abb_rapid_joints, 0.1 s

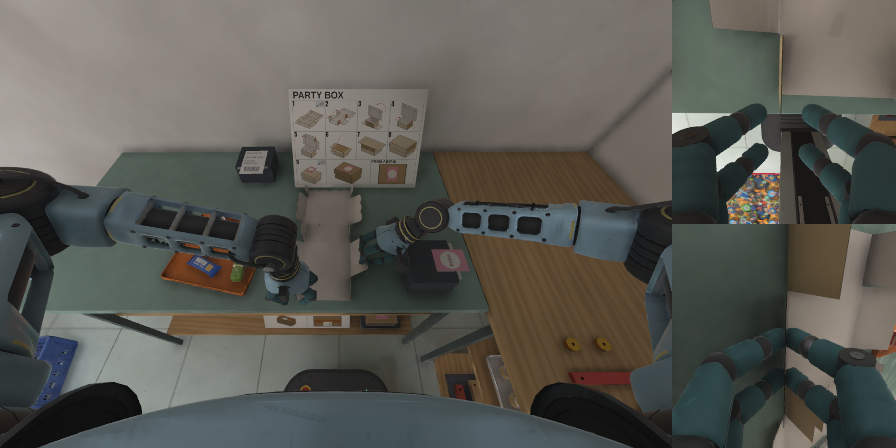R joints 80 48 -112 102 107 -35 -53, 432 -77 46, 0 59 -81, 0 81 59, 0, tips 18 -4 131, 19 7 131, -19 6 130, -19 -5 130. L joints 86 39 -110 128 -107 74 3, 318 95 79, 0 0 -100, 0 -100 0, 26, tips 19 21 131, 19 -21 131, -19 -21 131, -19 21 131. Torso joints 729. Base. Head 0 54. Camera 126 0 619, 58 0 -81, 0 -100 0
T_ROB_R: MoveAbsJ [79.7,47.9,-112.1,102.0,107.4,-34.9,-53.0], vmax, fine, tool0;
T_ROB_R: g_MoveTo 0.0;
T_ROB_R: Set_thumb [18.3,-3.9,130.7];
T_ROB_R: Set_index [18.6,6.8,130.7];
T_ROB_R: Set_middle [-18.6,6.0,130.3];
T_ROB_R: Set_ring [-18.6,-4.7,130.2];
T_ROB_L: MoveAbsJ [85.7,38.6,-110.1,128.0,-107.4,74.4,2.5], vmax, fine, tool0;
T_ROB_L: g_MoveTo 25.8;
T_ROB_L: Set_thumb [18.6,21.2,131.2];
T_ROB_L: Set_index [18.6,-20.8,131.0];
T_ROB_L: Set_middle [-18.6,-20.9,131.1];
T_ROB_L: Set_ring [-18.6,20.7,131.2];
Set_torso [728.7];
Set_base [0.0,0.0,0.0];
Set_head [0.0,54.4];

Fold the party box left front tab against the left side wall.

T_ROB_R: MoveAbsJ [81.7,49.2,-111.3,104.2,107.2,-36.7,-51.2], vmax, fine, tool0;
T_ROB_R: Set_thumb [18.3,13.3,121.4];
T_ROB_R: Set_index [18.6,-20.3,113.4];
T_ROB_R: Set_middle [-18.6,-18.9,114.1];
T_ROB_R: Set_ring [-18.6,18.4,115.2];
T_ROB_L: MoveAbsJ [87.7,39.5,-108.3,129.5,-104.4,76.1,2.3], vmax, fine, tool0;
T_ROB_L: g_MoveTo 25.9;
T_ROB_L: Set_thumb [18.6,20.4,131.2];
T_ROB_L: Set_index [18.6,-21.2,131.1];
T_ROB_L: Set_middle [-18.6,-21.1,131.4];
T_ROB_L: Set_ring [-18.6,21.1,131.3];
Set_torso [710.7];
Set_base [-0.3,0.1,0.0];
Set_head [0.1,54.3];
